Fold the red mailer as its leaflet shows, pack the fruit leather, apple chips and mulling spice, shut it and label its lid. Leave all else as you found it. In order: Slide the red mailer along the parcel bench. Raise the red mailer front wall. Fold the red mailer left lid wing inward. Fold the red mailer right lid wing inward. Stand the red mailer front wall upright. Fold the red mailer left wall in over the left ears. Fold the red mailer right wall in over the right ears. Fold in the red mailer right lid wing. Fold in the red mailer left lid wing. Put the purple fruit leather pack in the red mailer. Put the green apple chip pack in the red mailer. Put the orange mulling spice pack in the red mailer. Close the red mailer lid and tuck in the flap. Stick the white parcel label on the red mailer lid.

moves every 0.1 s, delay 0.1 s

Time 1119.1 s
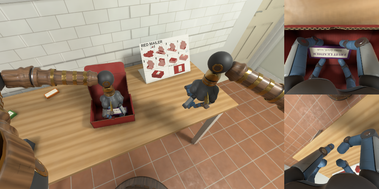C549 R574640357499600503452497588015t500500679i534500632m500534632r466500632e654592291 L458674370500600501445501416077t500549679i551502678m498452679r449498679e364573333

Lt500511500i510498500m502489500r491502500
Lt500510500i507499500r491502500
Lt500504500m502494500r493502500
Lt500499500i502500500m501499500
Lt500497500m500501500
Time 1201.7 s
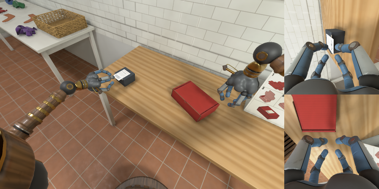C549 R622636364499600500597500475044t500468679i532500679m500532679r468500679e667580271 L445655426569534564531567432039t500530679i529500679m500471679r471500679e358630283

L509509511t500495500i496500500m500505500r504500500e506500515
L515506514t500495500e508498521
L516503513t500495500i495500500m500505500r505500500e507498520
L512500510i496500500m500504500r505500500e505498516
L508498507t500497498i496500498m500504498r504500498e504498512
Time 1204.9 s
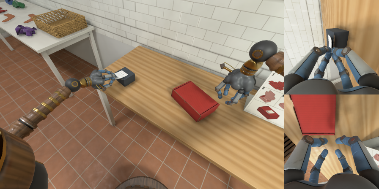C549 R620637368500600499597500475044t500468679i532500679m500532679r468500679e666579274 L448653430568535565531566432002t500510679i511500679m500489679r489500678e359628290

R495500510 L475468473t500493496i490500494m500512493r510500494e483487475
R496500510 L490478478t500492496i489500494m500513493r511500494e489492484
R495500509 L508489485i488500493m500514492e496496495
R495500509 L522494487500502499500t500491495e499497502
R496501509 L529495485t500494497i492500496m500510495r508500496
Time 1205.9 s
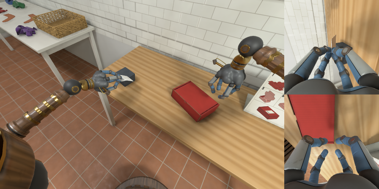C549 R615638379500600499597500475044t500468679i532500679m500532679r468500679e661579286 L466640410571534561528566431002t500511679i512500679m500489680r488500679e354625282

R496501507 L562497479500503500500
R496501507 L565497478500503500500e538534518
R495501507 L568497478500503500500e542533520
R496501506 L570497479500503500500e547532522
R496501506 L572498478501503500500e550530523
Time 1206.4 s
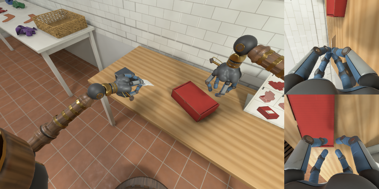C549 R613639383500600499597500475044t500468679i532500679m500532679r468500679e658579290 L502639398574535557524566429002t500511679i512500679m500489680r488500679e373642290

R495501506 L571499478501503500500m500511494r509500495
R495501506 L570498479500504499500t500492496i489500494m500513493r511500494
R496501505 L566498481500504499500t500491495i488500493m500514492r512500493
R496502504 L562499482500503500500e548511519
R495501504 L559499483500502500500e542504523
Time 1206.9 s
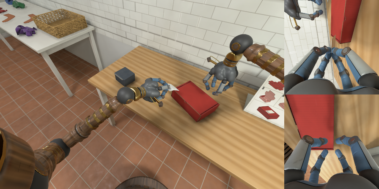C549 R610640387500600499597500475044t500468679i532500679m500532679r468500679e656580294 L540638387578535552519566427002t500511679i511500679m500489680r489500678e401656301

R495501504 L558499484501502500500e533494532
R496501504 L557501486501503499500e530488536
R496502504 L558504487501503499500e536491529
R496502504501501500500 L559508488501503499500e543496520
R497501502 L543506491
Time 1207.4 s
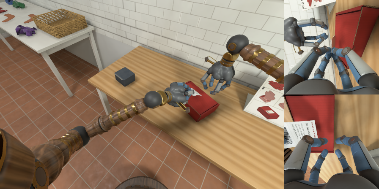C549 R608642390500600499597500474044t500468679i532500679m500532679r468500679e654580296 L574639379580535548516566427002t500511679i511500679m500489680r489500678e422654317

R498499500 L518502496
L501499499500501500500
Lt500493496i490500494m500512493r510501494
Lt500494497i491500495m500510494r508501495
hold
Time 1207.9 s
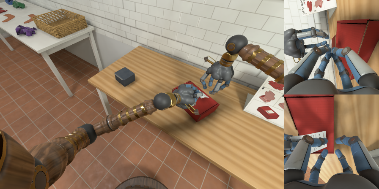C549 R608642390500600500597500474044t500468679i532500679m500532679r468500679e653580297 L582641378581535547514566426002t500511679i511500679m500489680r489500678e430653320

hold
L499499500
L498499500
hold
hold
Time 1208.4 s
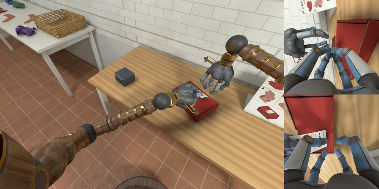C549 R608642390500600500597500474044t500468679i532500679m500532679r468500679e653580297 L582641378581535547514566426002t500511679i511500679m500489679r488500678e430653320

R498500499 L499501500
R494503501500499498500 L501511502
R490507502501499497500e494501508 L502520503501500499500
R490512501502500496500e495503506 L499519502
R491516499503500495500e496505504 L496515499
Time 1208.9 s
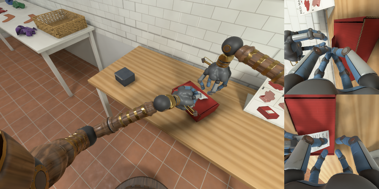C549 R606644391502600501597498475044t500468679i532500679m500532679r468500679e652581298 L582646379581534547515567427002t500511679i511500679m500489679r488500678e430655318

R492519498504500494500e497507502 L495511497
R494519497505500493500e498507501 L496509498
R497515498 L498505498
R499511499
R500508499
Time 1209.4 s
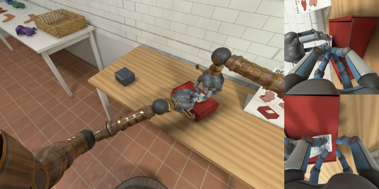C549 R603654391512599507596490474044t500468679i532500679m500532679r468500679e651584298 L581652379582534547515567427002t500511679i511500679m500489679r488500678e429657314

R500507499
hold
R500506499 Lt500493496i490500495m501511494r510500495
Lt500492496i489500494m501513493r511500494
Rt500498502r499498502 Lt500494496i491500495m501510494r508500495
